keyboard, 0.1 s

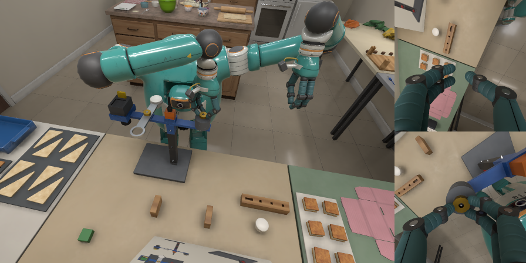R 43 449 510, 2 100 0, -77 2 64, 17, tips 0 -17 145, 12 19 146, -12 14 146. L 325 382 500, 2 98 -20, -7 21 98, 15, tips 0 16 145, 12 -16 147, -12 -16 147. Base. Camera 805, 3 73 68, 100 -4 0

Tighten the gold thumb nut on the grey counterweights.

R> e13 x15 thumb 0 2 -1 index 0 -2 -1 middle 0 -1 -1
